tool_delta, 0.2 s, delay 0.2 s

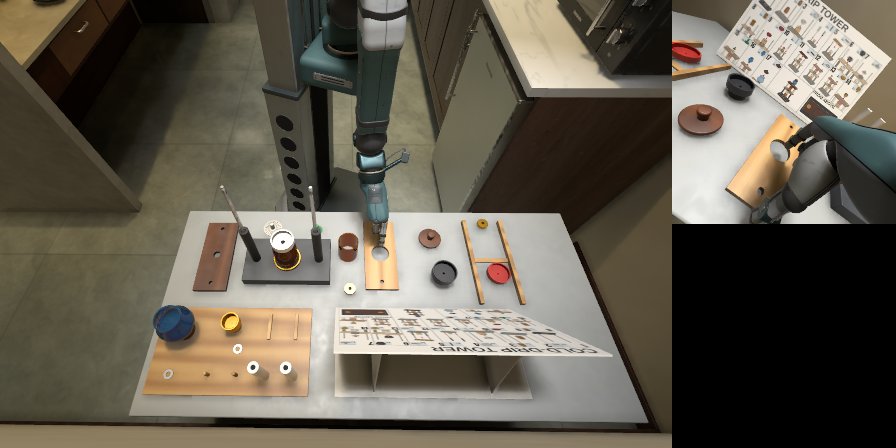R 113 738 453, 12 99 0, -2 0 -100, 61, tips 15 -5 124, 15 98 125, 6 43 74. Base. Camera 787, 0 85 53, 100 1 0

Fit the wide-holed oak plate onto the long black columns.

R502500501500500500499t500500500i500500500m500500500
